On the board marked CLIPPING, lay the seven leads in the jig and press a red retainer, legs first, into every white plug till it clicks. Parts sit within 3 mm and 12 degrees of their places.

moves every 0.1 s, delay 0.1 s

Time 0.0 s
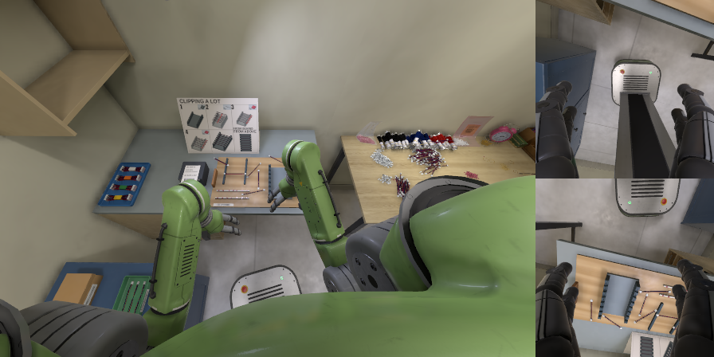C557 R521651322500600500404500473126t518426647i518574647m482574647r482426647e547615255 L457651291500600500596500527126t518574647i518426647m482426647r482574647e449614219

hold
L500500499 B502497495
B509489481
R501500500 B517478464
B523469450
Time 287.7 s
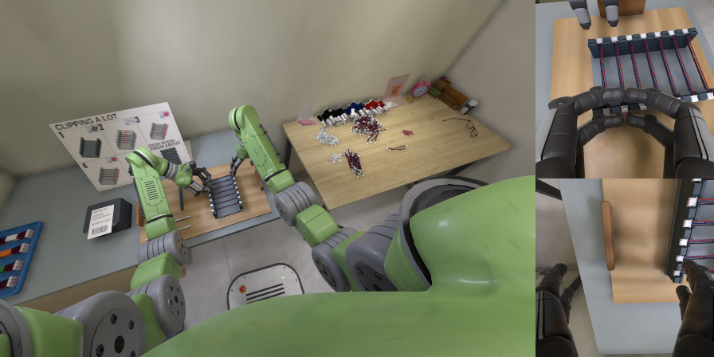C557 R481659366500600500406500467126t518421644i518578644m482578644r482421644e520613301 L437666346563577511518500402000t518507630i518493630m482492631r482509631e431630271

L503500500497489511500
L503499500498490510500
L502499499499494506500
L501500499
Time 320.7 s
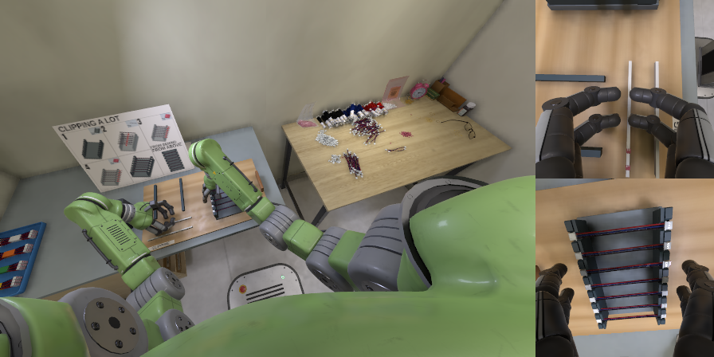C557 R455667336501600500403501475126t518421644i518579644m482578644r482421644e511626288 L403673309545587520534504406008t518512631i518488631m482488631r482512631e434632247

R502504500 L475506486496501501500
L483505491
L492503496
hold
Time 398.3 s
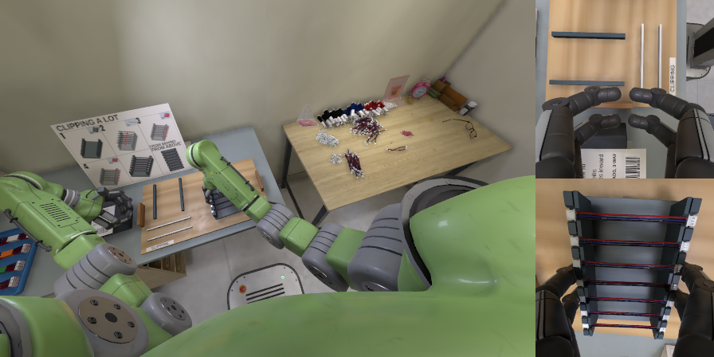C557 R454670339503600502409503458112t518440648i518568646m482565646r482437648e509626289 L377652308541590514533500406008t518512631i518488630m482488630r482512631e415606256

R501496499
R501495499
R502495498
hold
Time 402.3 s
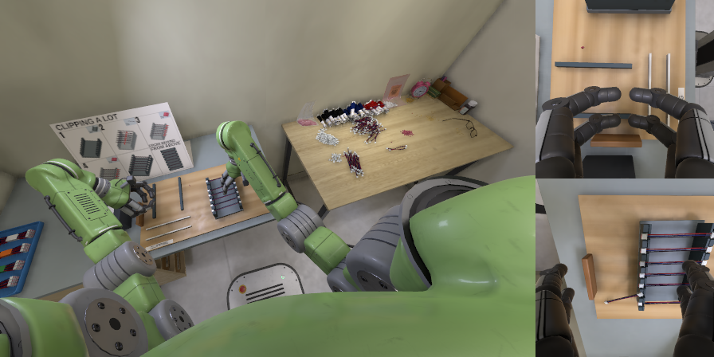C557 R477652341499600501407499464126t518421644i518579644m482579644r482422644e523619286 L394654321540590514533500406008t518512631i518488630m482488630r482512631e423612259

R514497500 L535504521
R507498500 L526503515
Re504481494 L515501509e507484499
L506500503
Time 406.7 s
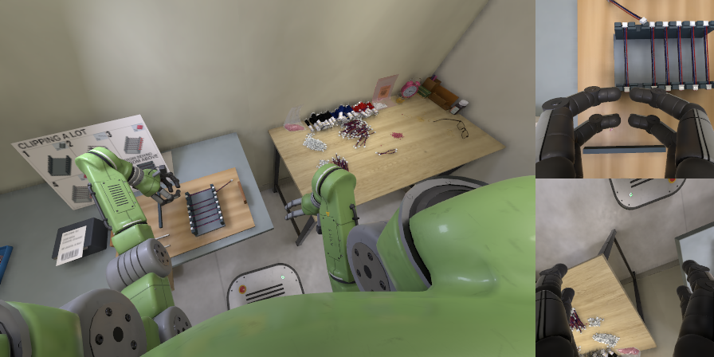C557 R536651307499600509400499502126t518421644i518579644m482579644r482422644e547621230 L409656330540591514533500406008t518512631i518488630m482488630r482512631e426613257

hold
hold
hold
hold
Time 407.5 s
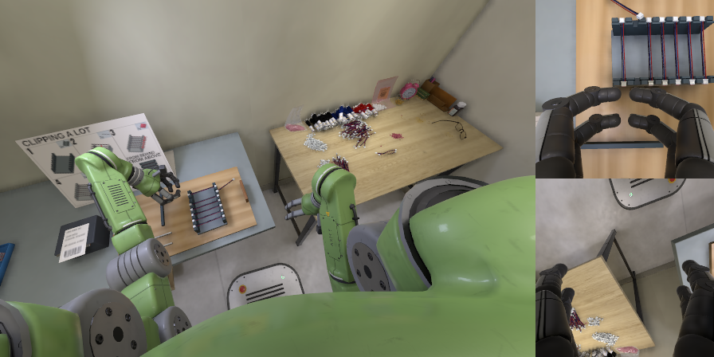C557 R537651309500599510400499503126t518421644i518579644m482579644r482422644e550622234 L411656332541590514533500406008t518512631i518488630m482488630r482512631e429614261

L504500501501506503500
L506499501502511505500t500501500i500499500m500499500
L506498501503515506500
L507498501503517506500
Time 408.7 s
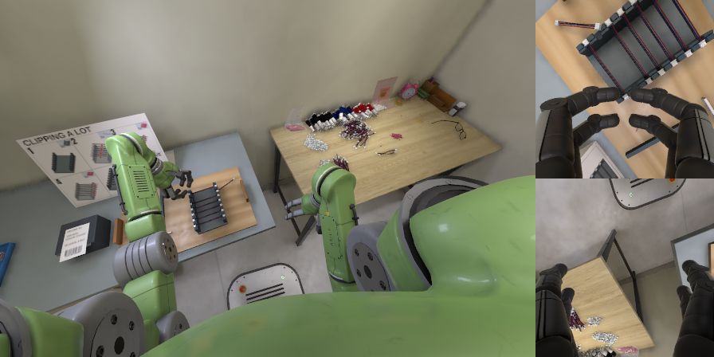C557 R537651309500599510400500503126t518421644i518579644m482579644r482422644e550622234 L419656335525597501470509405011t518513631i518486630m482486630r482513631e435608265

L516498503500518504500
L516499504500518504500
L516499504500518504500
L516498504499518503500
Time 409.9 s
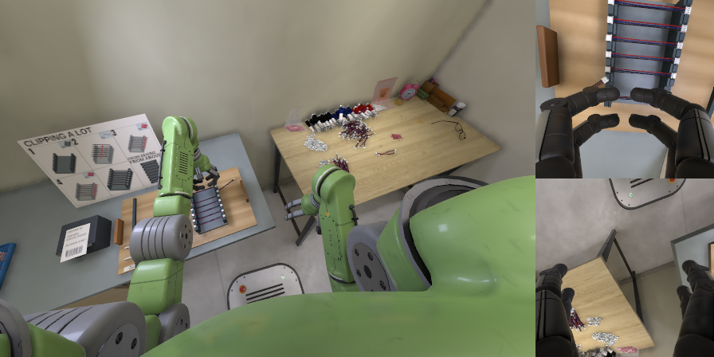C557 R537651309500599510400500503126t518421644i518579644m482579644r482422644e550622234 L438655341503599484409496459011t518513631i518486630m482486630r482513631e445600274

L515500505496518501500e509496513
L514502506496518501500
L514504506496518501500
L513505507496518500500e509501515
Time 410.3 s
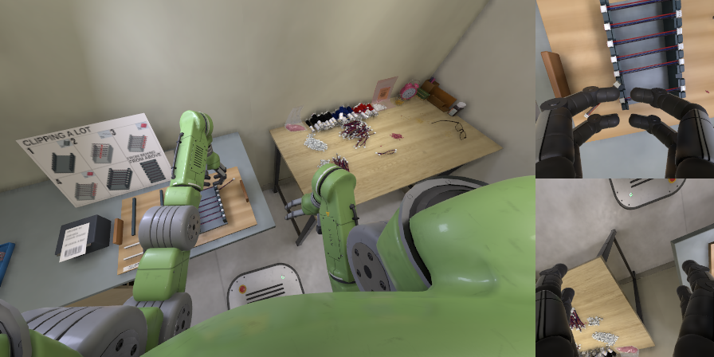C557 R537650309500599510400500503126t518421644i518579644m482579644r482422644e550622234 L445656343496597478401493486011t518513631i518486630m482486630r482513631e449598280

L511506507495518500500
L510507507495518500500
L509507507495518500500
L508507506495518499500
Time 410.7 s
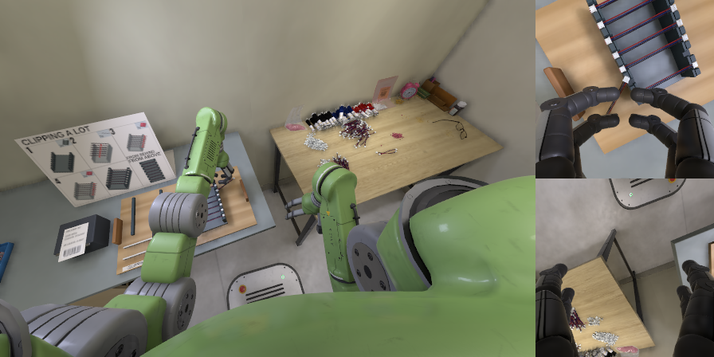C557 R537650309500599510400500503126t518421644i518579644m482579644r482422644e550621234 L450657346489595472401493514011t518513631i518486630m482486630r482513631e453596287

L507506506494517499500
L506505505494517499500
L505505505494516499500
L505504504495512499500
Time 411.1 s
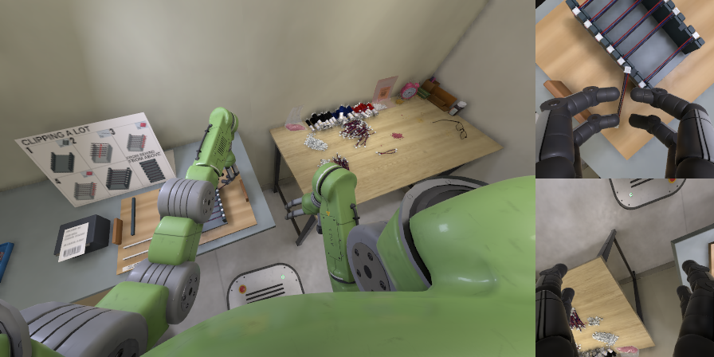C557 R537650309500599510400500503126t518421644i518579644m482579644r482422644e550621234 L452660349482593467408496540011t518513631i518486630m482486630r482513631e456593294

L505503503497508499500
L504503503
L503503502
L502502501501500500500
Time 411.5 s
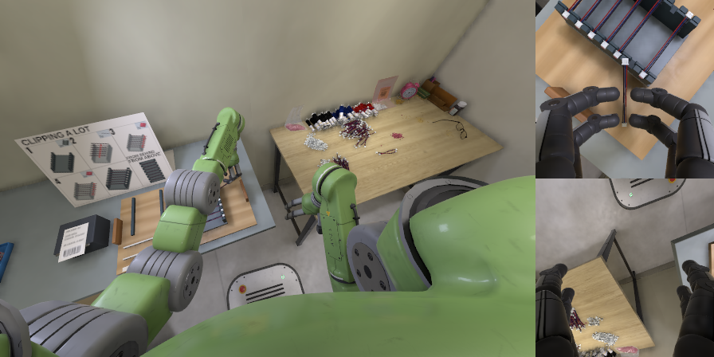C557 R537650309500599510400499503126t518421644i518579644m482579644r482422644e550621234 L454662351479591464414500552011t518513631i518486630m482486630r482513631e458592298

L501501501
hold
hold
hold
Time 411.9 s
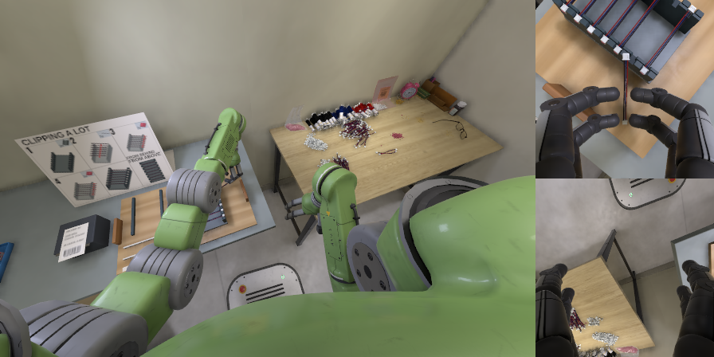C557 R537650309500599510400499503126t518421644i518579644m482579644r482422644e550621234 L455663352478591464414500552011t518513631i518486630m482486630r482513631e459592299

hold
hold
L499500499
hold
L499499499
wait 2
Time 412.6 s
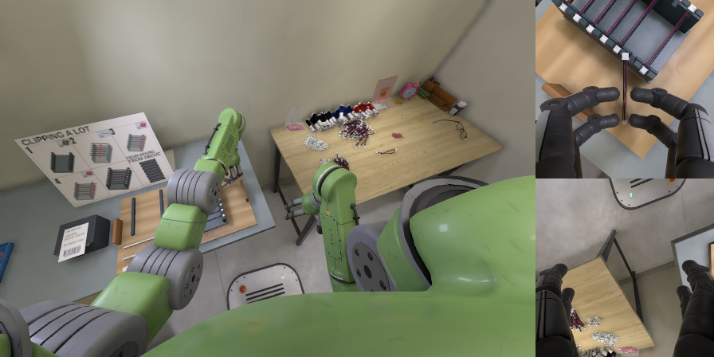C557 R537650309500599510400499503126t518421644i518579644m482579644r482422644e550621234 L455663352478591465414500552011t518513631i518486630m482486630r482513631e459592299

L499503497499499499500e498509500
L498506496498498497500e496513501
L497509496498497496500
L497509496498497496500
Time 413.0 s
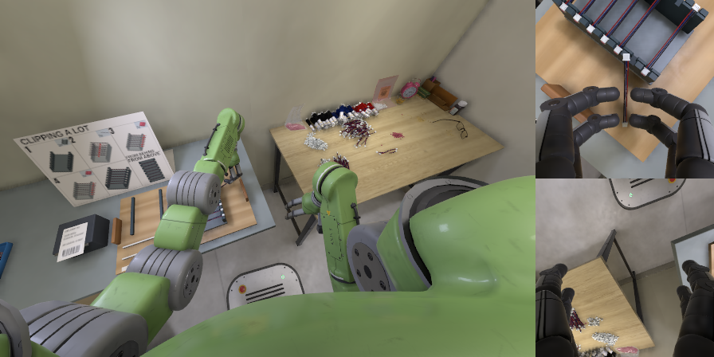C557 R537648309500599510400499503126t518421644i518579644m482579644r482422644e550620234 L455664351481591463414502550011t518513631i518486630m482486630r482513631e458594299

L497509496498497496500
L498507496498498497500e495508502
L499504497
L500501498500499499500
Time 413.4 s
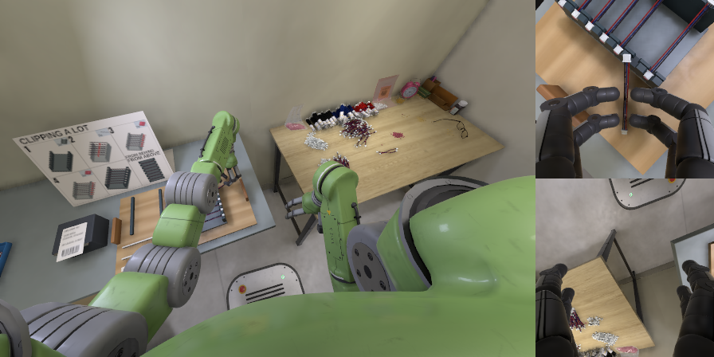C557 R537648309500599510400499503126t518421644i518579644m482579644r482422644e550620234 L454667350487590459412508547011t518513631i518486630m482486630r482513631e456596300

hold
hold
L500503501
L500506502
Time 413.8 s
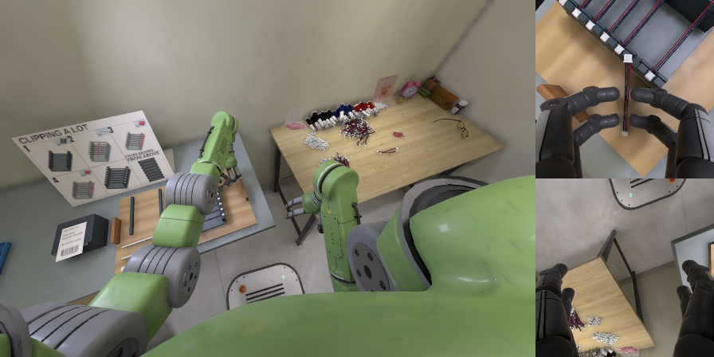C557 R537648309500599510400499503126t518421644i518579644m482579644r482422644e550619234 L454667350488591459412509546011t518513631i518486630m482486630r482513631e455597300

L500505501e501509501
L500505498e500511498
L500504496
L499502497
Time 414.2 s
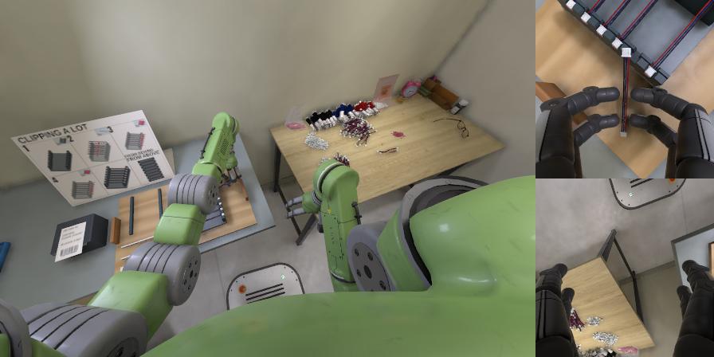C557 R537647309500599510400499503126t518421644i518579644m482579644r482422644e550619234 L454669350488590459412509546011t518513631i518486630m482486630r482513631e455599300

hold
hold
hold
Lt500495500i500505500m500505500r500495500
hold
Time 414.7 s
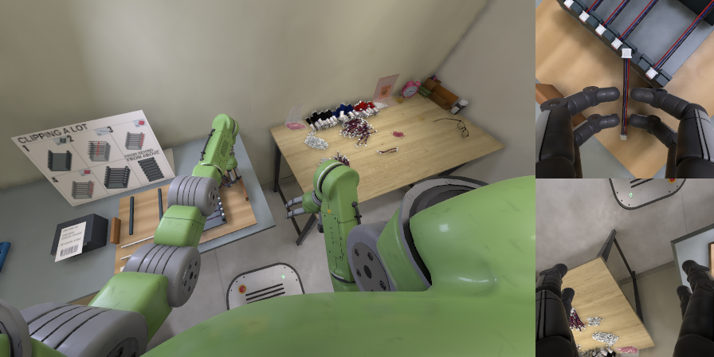C557 R537647309500599510400499503126t518421644i518579644m482579644r482422644e550619234 L454670350488590459412509546010t518513631i518487630m482487630r482513631e455600300

Lt500495500i500505500m500505500r500495500
Lt500496500i500505500m500505500r500495500
Lt500496500i500505500m500505500r500495500
Lt500501499i500501499m500501499r500499499
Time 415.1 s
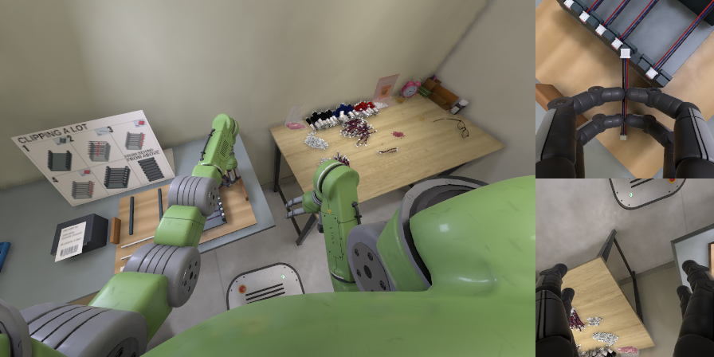C557 R537647309500599510400499503126t518421644i518579644m482579644r482422644e550619234 L454670350488591459412509546000t518507631i518492631m482492631r482508632e455600300

L500498499t500499497i500504496m500504496r500495496
L500497500t500497496i500507494m500507494r500492494
L500495501t500496497i500507496m500508495
L501494501t500497498i500504498m500505497r500495497
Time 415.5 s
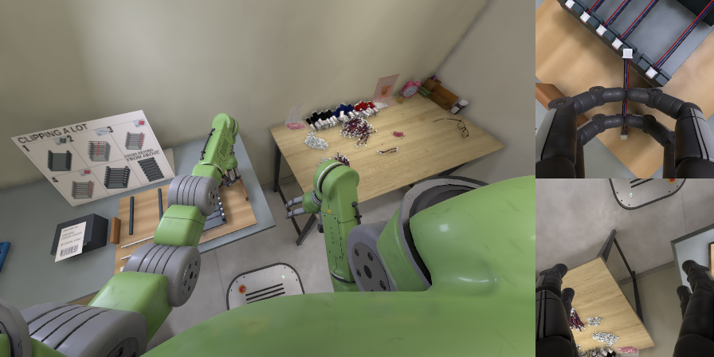C557 R537647309500599510400499503126t518421644i518579644m482579644r482422644e550619234 L454669350488590459412509546000t518508630i518493630m482492630r482507631e455600300

L501492501502500500500
L500491500503501501500
L500491499505502501500
L500491498506502500500
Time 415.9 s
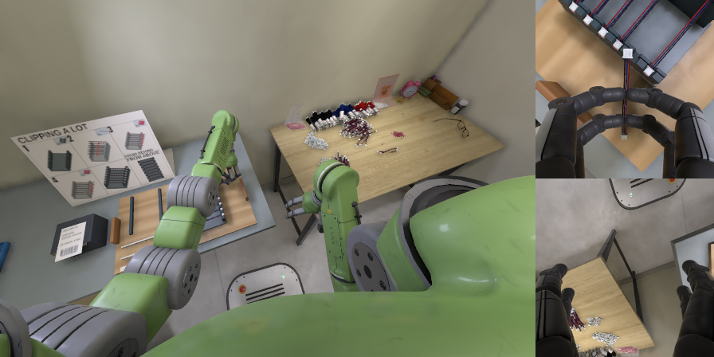C557 R537647309500599510400499503126t518421644i518579644m482579644r482422644e550619234 L454666351487592462412507547000t518508630i518493630m482492630r482508631e456599299

L500492498507502500500
L500493498507502501500
L500494498505502501500
L500495499503501500500
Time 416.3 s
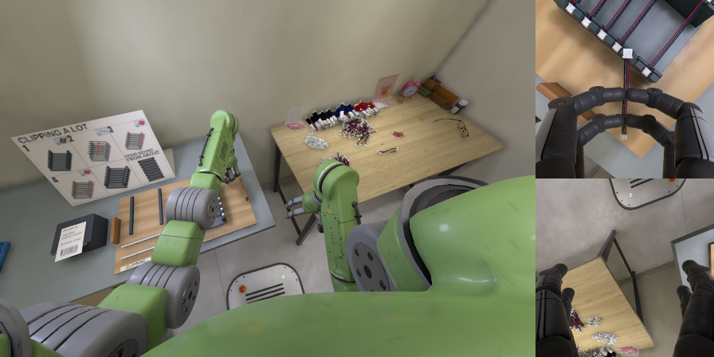C557 R537647309500599510400499503126t518421644i518579644m482579644r482422644e550619234 L454663351485595472413501550000t518508630i518493630m482492630r482508631e456601292

L500498499502500500500
L499499499
hold
hold
L500499499
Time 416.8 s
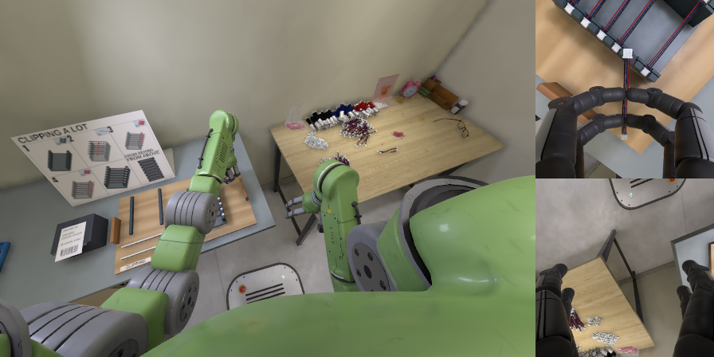C557 R537647309500599510400499503126t518421644i518579644m482579644r482422644e550619234 L454662351485596475414500550000t518508630i518493630m482492630r482508631e456602290

L500498499
L500497499501497501500
L500496499502494501500
L500495498503489502500
L499495499504485503500
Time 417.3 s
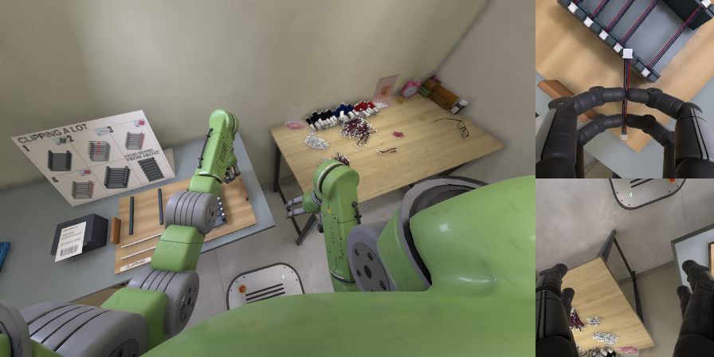C557 R537647309500599510400499503126t518421644i518579644m482579644r482422644e550619234 L454661351485596475412498547000t518508630i518493630m482492630r482508631e456602290

L499495499504483503500
L500494499504482503500e499498497
L500493499504482503500e499497497
L499493498504482503500e498498496
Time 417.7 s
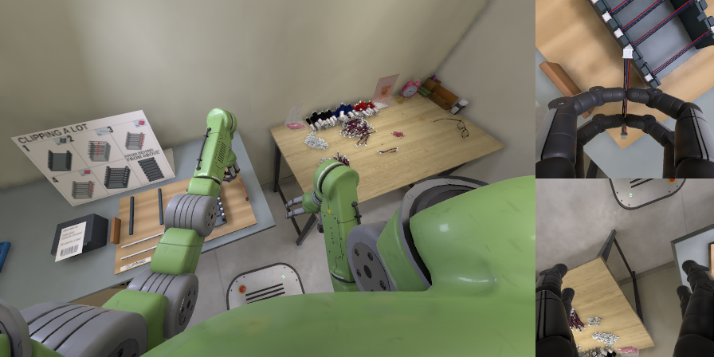C557 R537647309500599510400499503126t518421644i518579644m482579644r482422644e550619234 L454659351487597478403492523000t518508630i518493630m482492630r482508631e455603288

L498494497504482502500e498499495
L497493497504482502500e497497495
L495494496504482502500
L494496495504482502500
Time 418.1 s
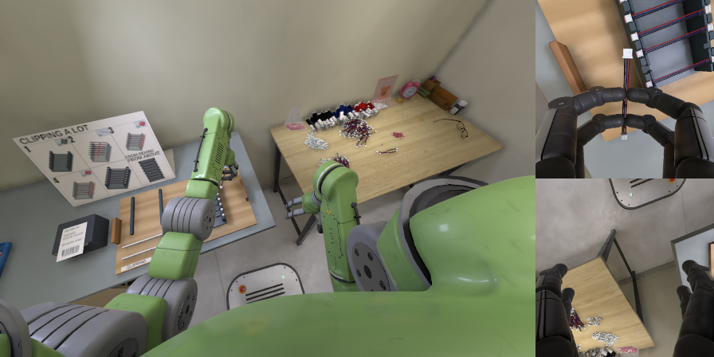C557 R537648309500599510400499502126t518421644i518579644m482579644r482422644e550620234 L454658351489597480401488496000t518508630i518493630m482492630r482508631e455603286

L493497494504482502500t500497499i500503499r500494496
L493498493504482503500
L492500493503482502500
L491500493503482502500
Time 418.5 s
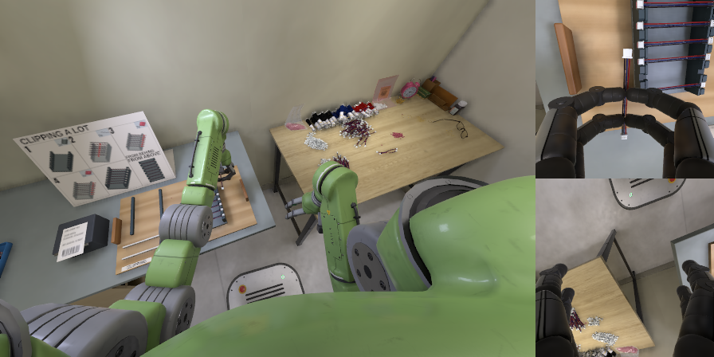C557 R537648309500599510400499503126t518421644i518579644m482579644r482422644e550620234 L451657349490598484406485468000t518508630i518493630m482492630r482507631e453607283

L491500492503482502500
L491500492503482501500
L490501492503482501500
L490501492503482502500
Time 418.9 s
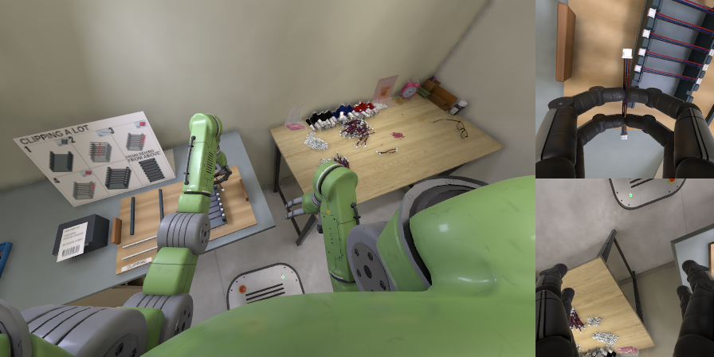C557 R537648309500599510400499503126t518421644i518579644m482579644r482422644e550620234 L447657346492599486419486443000t518508631i518492630m482492630r482507631e451610279

L491501492503482501500
L491500492503482501500
L490500492503482501500
L491500492503482501500
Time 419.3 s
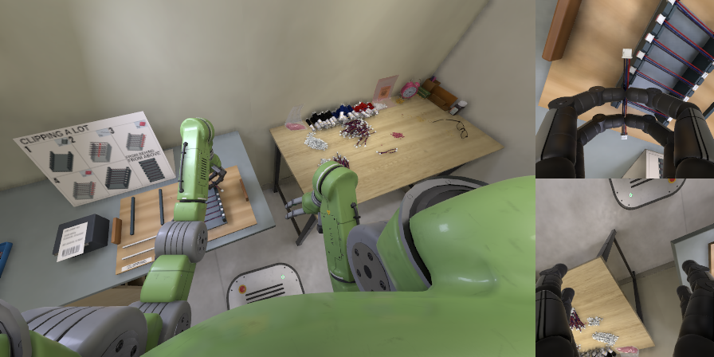C557 R537648309500599510400499503126t518421644i518579644m482579644r482422644e550620235 L443657343494599489438487422000t518508631i518492630m482492630r482507631e449614275

L491501492503481501500
L491500492503481501500
L491500492502482500500
L491501493502482500500
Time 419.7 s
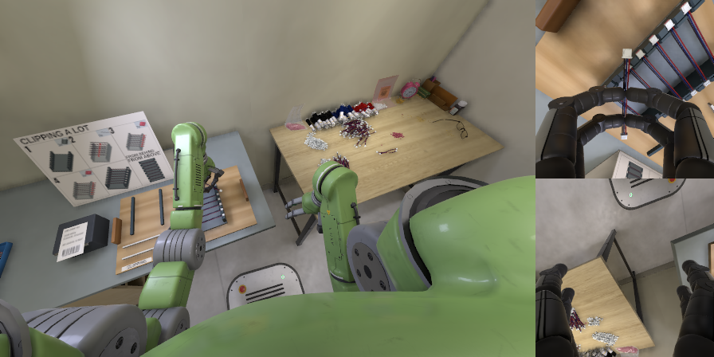C557 R537648309500599510400499503126t518421644i518579644m482579644r482422644e550620235 L439658340495600492462491408000t518508631i518492630m482492630r482507631e447618271

L491501493503482500500
L492501493503482500500
L493500494502481500500
L494502494502481500500
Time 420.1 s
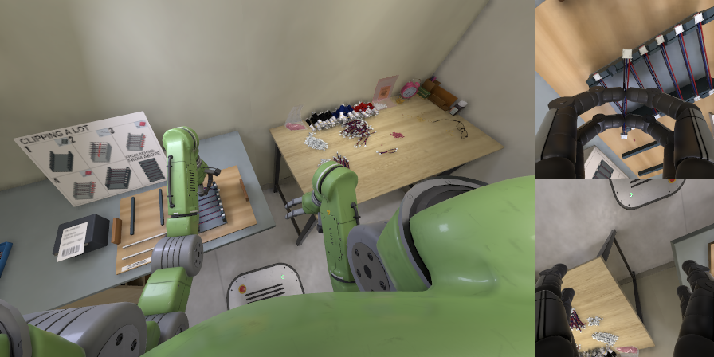C557 R537648309500599510400499503126t518421644i518579644m482579644r482422644e550620235 L436658337497600495489495401000t518508631i518492630m482492630r482507631e446620268

L494503495502482500500
L495504496502482499500
L497504497502482499500
L498505497502483499500
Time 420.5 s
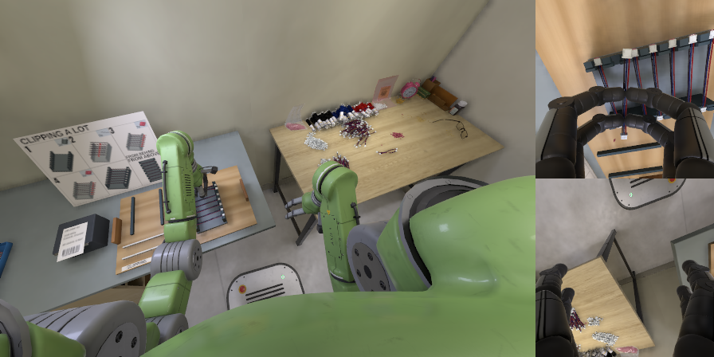C557 R537648309500599510400499503126t518421644i518579644m482579644r482422644e550620235 L433660335499600498518498402000t518508631i518492630m482492630r482507631e445623265

L499505498502487500500
L500505498501491500500
L500504499
L500504499
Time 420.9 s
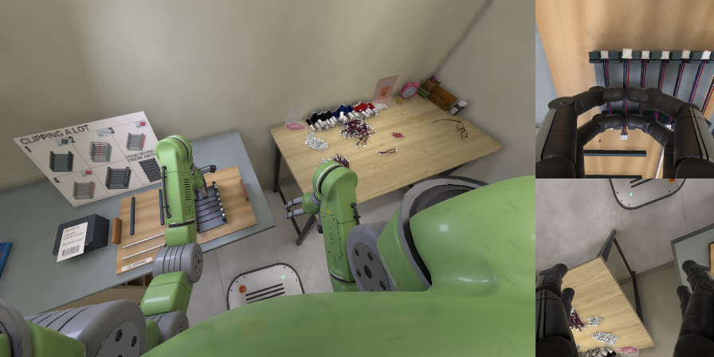C557 R537648309500599510400500503126t518421644i518579644m482579644r482422644e550620235 L433662335500600500537500407000t518508631i518492630m482492630r482507631e445627264

L500503499501500500500
L500503499
L500502499
L500501499
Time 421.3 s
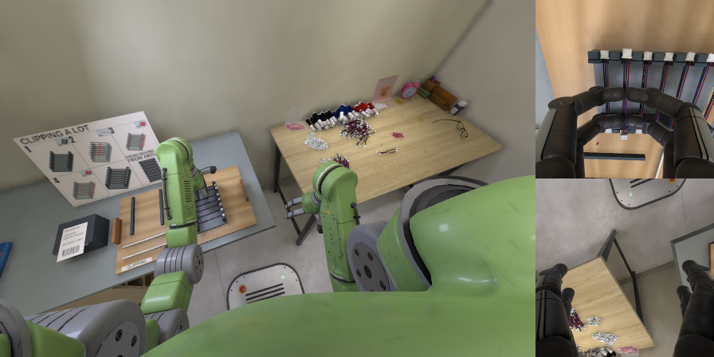C557 R537648309500599510400499503126t518421644i518579644m482579644r482422644e550620235 L433664335500600500538500408000t518508631i518492630m482492630r482507631e445629264

hold
L500500499t500497498i500504498m500504499
Le501481495
hold
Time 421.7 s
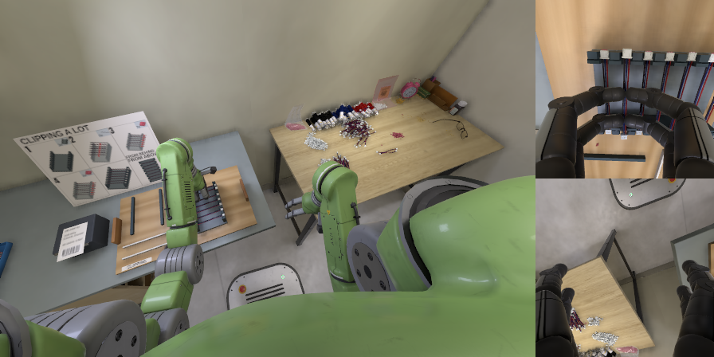C557 R537648309500599510400499503126t518421644i518579644m482579644r482422644e550620235 L433664335500600500538500408000t518508631i518492630m482492630r482507631e445629264

hold
L499501499
L498502499
L498503499500499500500
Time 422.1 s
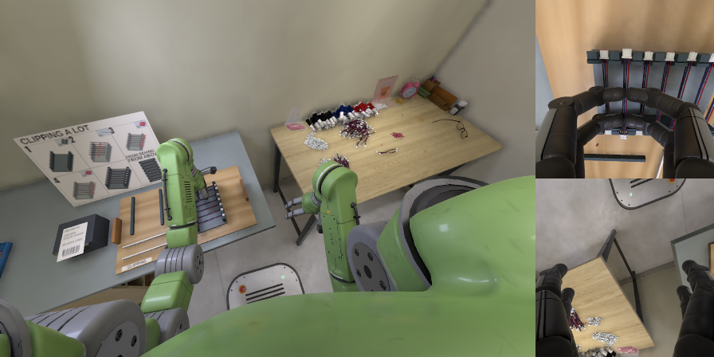C557 R537648309500599510400499503126t518421644i518579644m482579644r482422644e550620235 L432665335500600500538500408000t518508631i518492631m482492631r482507631e445630264

L499504499e500501498
L500505498e500500498
L500504498m500505497e500500498
Le500501499
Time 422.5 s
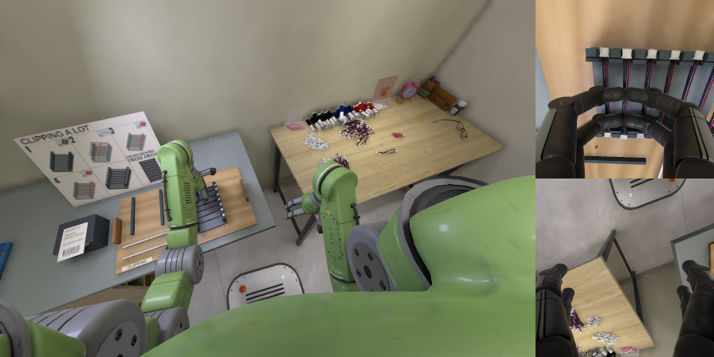C557 R537649309500599510400500503126t518421644i518579644m482579644r482422644e550621235 L432667335500600500539500408000t518508630i518492631m482492631r482507631e445630263

L500500499
hold
hold
L500500499t500499499i500502499m500503499r500497498
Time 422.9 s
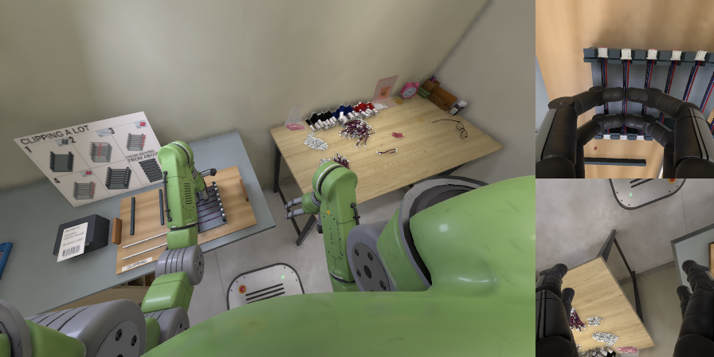C557 R537649309500599510400499503126t518421644i518579644m482579644r482422644e550620235 L432667335500600500539500408000t518508630i518492631m482492631r482507631e445630263

Lt500501500i500501500m500501500r500499500e500498497
L500500499i500499500m500499500r500501500
Lt500502500i500498500m500498500r500502500
Lt500503500i500497500m500497500r500503500e500497497
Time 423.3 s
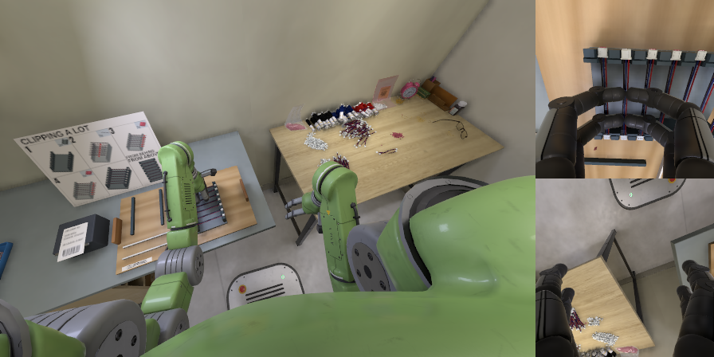C557 R537649309500599510400499503126t518421644i518579644m482579644r482422644e550620235 L432668335500600500539500408000t518509631i518492631m482492631r482508631e445630263

Lt500504500i500495500m500495500r500505500
hold
Lt500502500i500497500
L500498499
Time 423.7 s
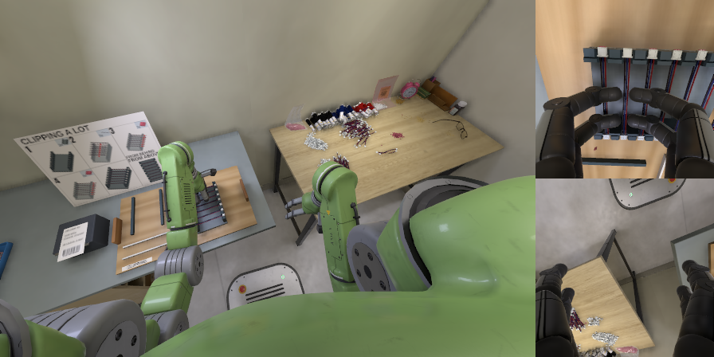C557 R537649309500599510400500503126t518421644i518579644m482579644r482422644e550620235 L432668335500600500539500408008t518512631i518488631m482487631r482512631e445630263

L500496499
L500493499
L500492499
L500493499
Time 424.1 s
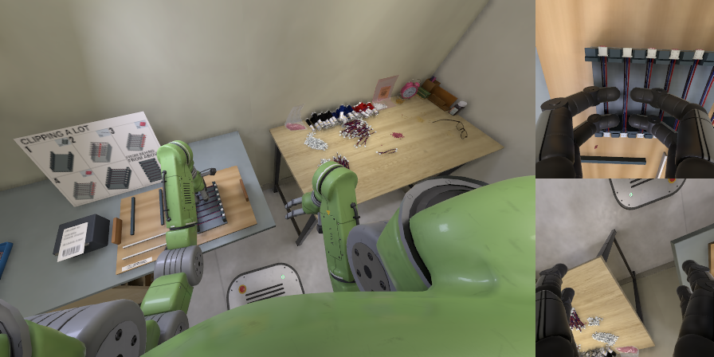C557 R537649309500599510400500503126t518421644i518579644m482579644r482422644e550620235 L432666335500600500539500408010t518513631i518487631m482486631r482513631e445629263

L500494499
hold
hold
hold
